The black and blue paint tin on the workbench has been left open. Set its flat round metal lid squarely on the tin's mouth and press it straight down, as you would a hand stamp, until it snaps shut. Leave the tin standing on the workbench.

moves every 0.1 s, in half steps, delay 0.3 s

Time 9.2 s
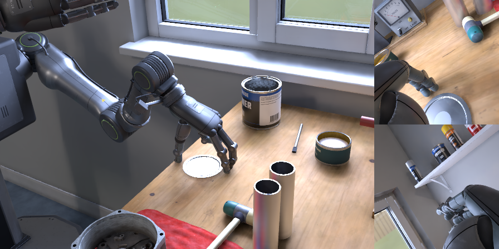C529 R450536451559517579579464450114t518487647i525624648m505625649r485625645l467623622e368617412 L496645467501600500407501538110t518508648i528380649m507380649r489452579l475453571e437647531

L498496502t500494500i500506500m500505500
Lt500494500
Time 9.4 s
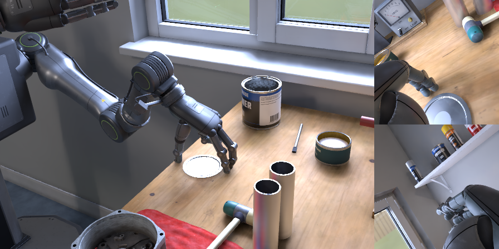C529 R450536451559517579579464450114t518487647i525624648m505625649r485625645l467623622e368617412 L496645467502600499407502538110t518508648i528380649m507380649r489452579l475453571e437647532

Lt500494500i500505500m500505500
L500496502t500494500i500505500m500505500
Lt500494500i500505500m500505500
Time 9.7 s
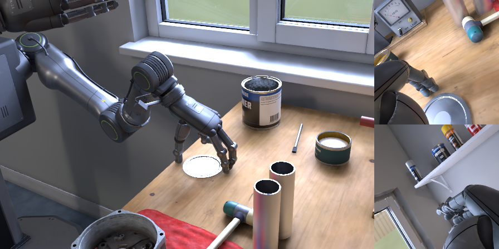C529 R451536451559517579579464450114t518487647i525624648m505625649r485625645l467623622e368617412 L496645467501600500407502538105t518505648i528383649m507381649r489452579l475453571e437647531

Lt500499500i500501500m500505500
L498498502i500499500m500505500
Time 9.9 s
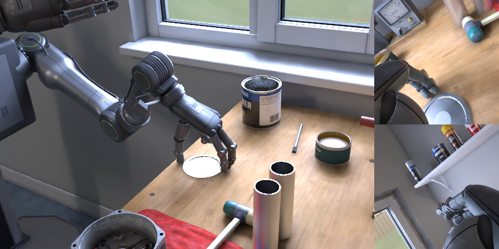C529 R451536451559517579579464450114t518487647i525624648m505625649r485625645l467623622e368617412 L496645467501600500407501538098t518502648i528387649m507385649r489452579l475453571e437647531

Lm500505500
Lm500505500
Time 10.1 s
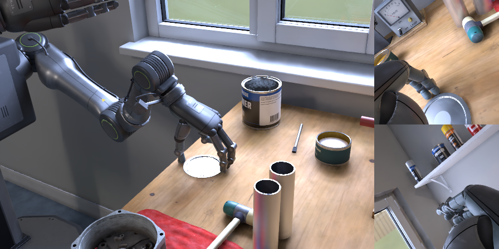C529 R451536451559517579579464450114t518487647i525624648m505625649r485625645l467623622e368617412 L496645467501600500407501538092t518499648i528390649m507388649r489452579l475453571e437647531

Lm500505500
Lm500505500
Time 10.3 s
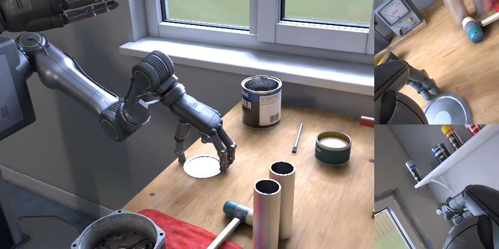C529 R451536451559517579579464450114t518487647i525624648m505625649r485625645l467623622e368617412 L496645467501600500407501538091t518499648i528389649m507390649r489452579l475453571e437647531

Lt500493501i500503501m500502500
Lt500481501i500509501m500506500r500500497l500500497
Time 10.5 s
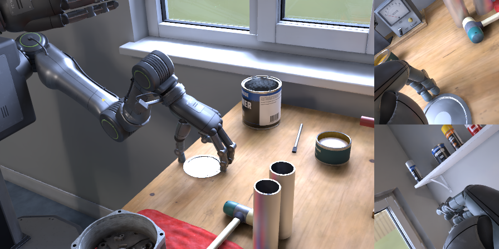C529 R451536451559517579579464450114t518487647i525624648m505625649r485625645l467623622e368617412 L496645467501600500407501538091t518499648i528389649m507392649r489452579l475453571e437647531

Lt501471500i499514501m500511499r500500496l501500497
Lt501473498i499512500m500513498
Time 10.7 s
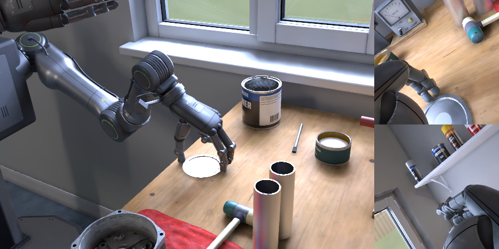C529 R451536451559517579579464450114t518487647i525624648m505625649r485625645l467623622e368617412 L496645467501600500407501538090t518500648i528389649m507394649r489452579l475453571e437647531

Lr500500496l501499497
hold
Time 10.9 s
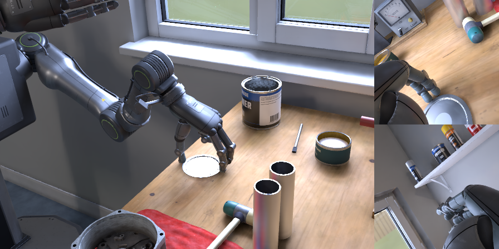C529 R450536451559517579579464450114t518487647i525624648m505625649r485625645l467623622e368617412 L496644467501600500407501538084t518495648i528392650m507394649r489452578l475453571e437647531

Lr500500497l501499497
Lr499500497l500499497
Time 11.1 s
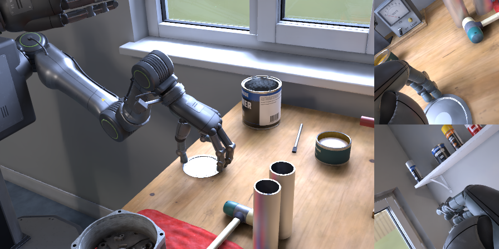C529 R450536451559517579579464450114t518487647i525624648m505625649r485625645l467623622e368617412 L496644467501600500407501538079t518492649i528397650m507393649r489452575l475453568e437646531

Lr499499497
Lr500499497l500500497
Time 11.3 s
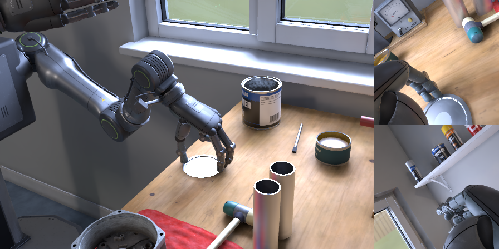C529 R450536451559517579579464450114t518487647i525624648m505625649r485625645l467623622e368617412 L496644467501600500407501538079t517492648i528397650m507393649r489452573l475452566e437647531

Lr500499497l500499497
L500498502
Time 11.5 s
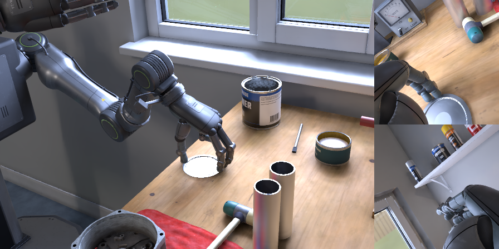C529 R450536451559517579579464450114t518487647i525624648m505625649r485625645l467623622e368617412 L496644467501600499407501538079t517492648i528397650m507393649r489452572l475452565e437647531

L500484504
L503468506r499498499l500499499
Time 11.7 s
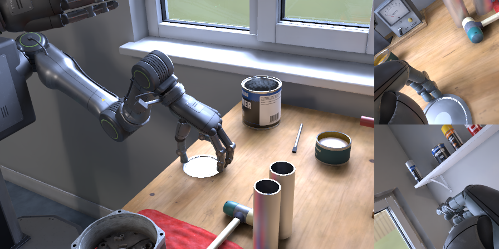C529 R450536451559517579579464450114t518487647i525624648m505625649r485625645l467623622e368617412 L496644467501600499407501538079t517492648i528397650m507393649r488452570l475452563e437647531

L507442513
L514422523500498500500
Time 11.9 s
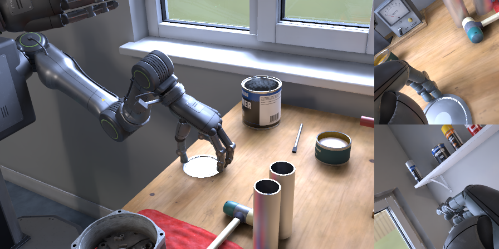C529 R450536451559517579579464450114t518487647i525624648m505625649r485625645l467623622e368617412 L496644467501600500407501538079t517492648i528397650m507393649r488451568l474451561e437647531

L523404534500496500500
L532396543500494500500
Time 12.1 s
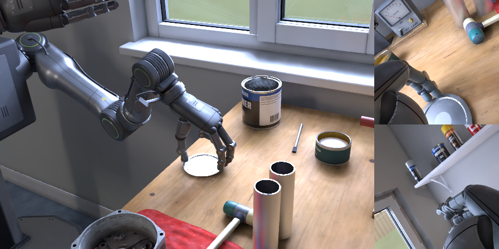C529 R451536451559517579579464450114t518487647i525624648m505625649r485625645l467623622e368617412 L497643467501600500407501538079t517492648i528397650m507393649r488451567l474450561e438645531

L537396551500492500500
L543400558
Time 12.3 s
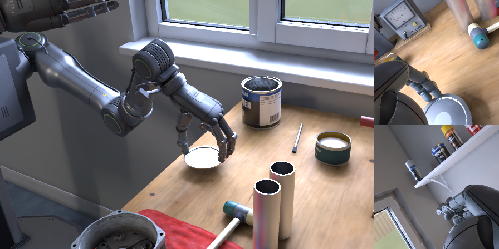C529 R451536451559517579579464450114t518487647i525624648m505625649r485625645l467623622e368617412 L498637468501600500407501538079t517492648i528397650m507393649r488450567l474450560e440640532

L550412568500494500500
L559424577500492500500
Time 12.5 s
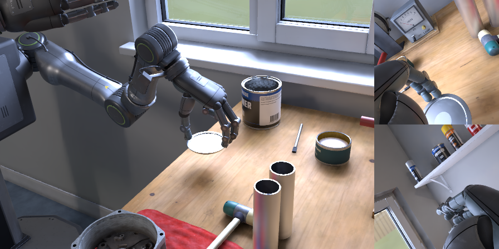C529 R451536451559517579579464450114t518487647i525624648m505625649r485625645l467623622e368617412 L501628472501600500407501536079t517492648i528396650m507393649r488449567l474450560e443633533

L566444584500492500500
L570458590500490500500
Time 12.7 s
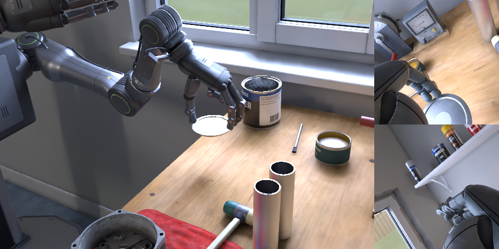C529 R451536451559517579579464450114t518487647i525624648m505625649r485625645l467623622e368617412 L504619476501600500406501534079t517492648i528396650m507393649r488449567l474450560e447625536

L573472596500490500500
L573478596500492500500
